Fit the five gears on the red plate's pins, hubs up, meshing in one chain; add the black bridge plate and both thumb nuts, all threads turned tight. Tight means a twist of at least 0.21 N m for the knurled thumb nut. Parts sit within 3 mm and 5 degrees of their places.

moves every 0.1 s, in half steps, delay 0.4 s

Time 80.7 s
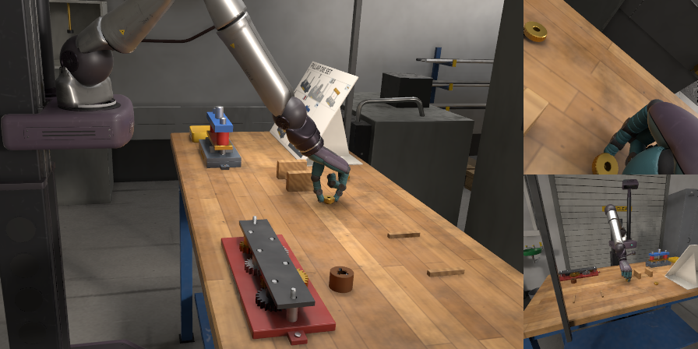C519 R543610539500600500598500521011t515528624i515565625m506544567r490540559l479540554e467487517

R483392437
R476410404502498501500e431454469
R470440377r500502499e437476444
R466464363e444496427
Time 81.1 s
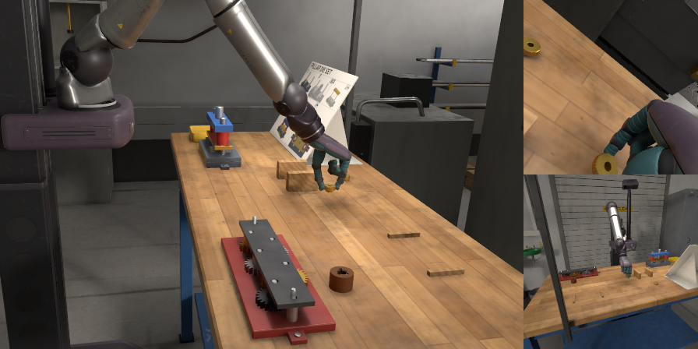C519 R543598538501600499598500521012t515528624i515565625m506544564r491541557l478541552e460476520

R464482356e450508418
R463492355e454518419
R463496355e456522423
R463498355
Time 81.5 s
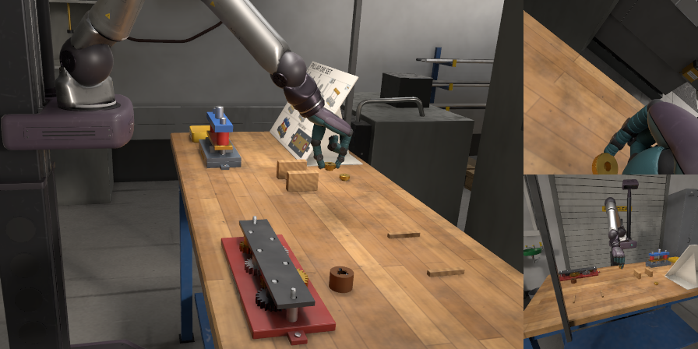C519 R539584522500600500598500522012t515528624i515565625m506545563r490543556l478542551e448470512

R464498356
R464498356
R463498358
R461500356
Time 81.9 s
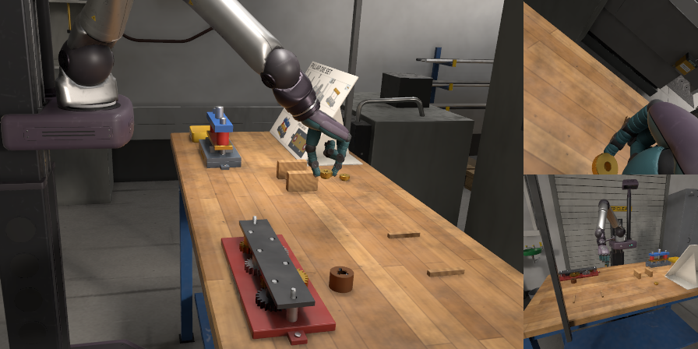C519 R534582500500600500598500522012t515528624i515565625m506545563r490543556l478542551e442472502

R461498356
R463498355
R463498355
R463498358
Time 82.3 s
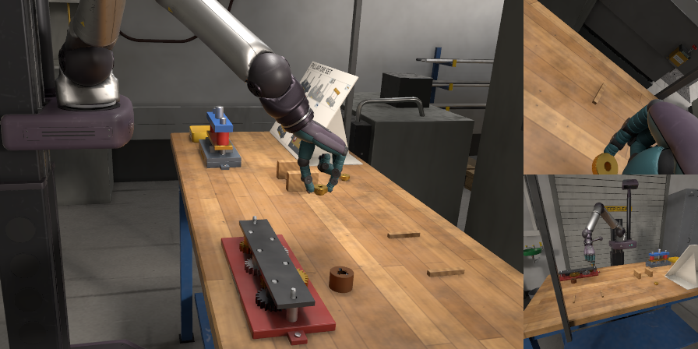C519 R529582475500600500598500522012t515528624i515565625m506545563r490543556l478542551e436478491

R463500358
R463504358
R462514362
R465528370
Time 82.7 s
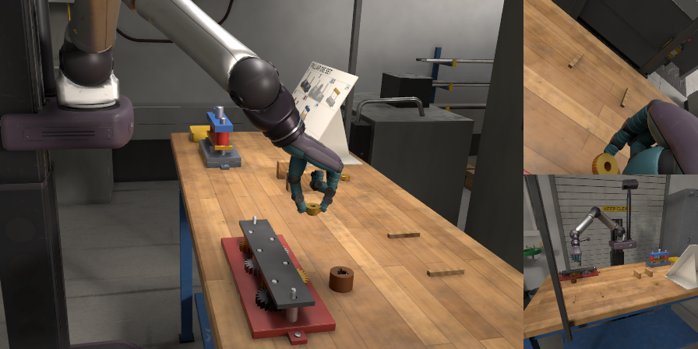C519 R522582447500600500598500522012t515528624i515565625m506545563r490543556l478542551e432489480

R471542397
R480552435
R490546469
R496526489
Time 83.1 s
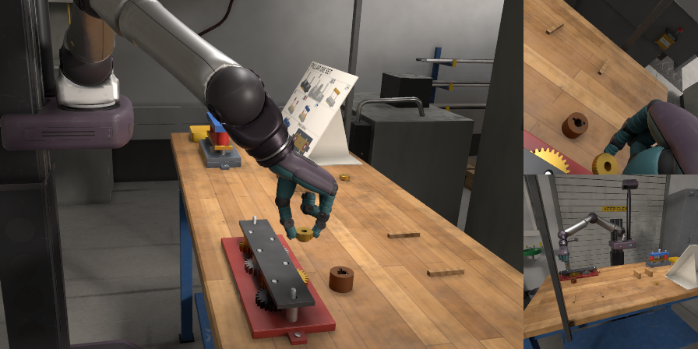C519 R516584422500600501598500522012t515528624i515565625m506545563r490543556l478542551e433505472

hold
R499500502
hold
hold
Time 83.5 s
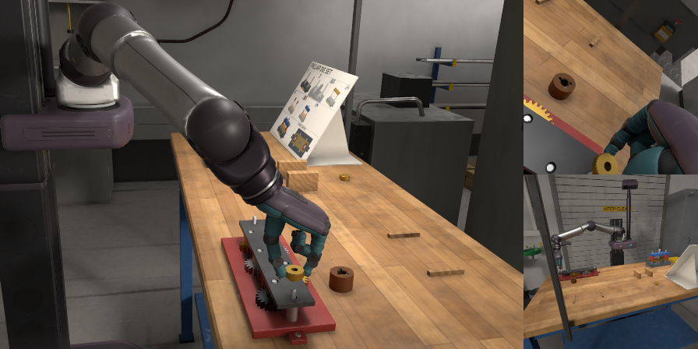C519 R513592411500600501598500522012t515528624i515565625m506545563r490543556l478542551e436517469

hold
R499500502
R500502503
R500506503
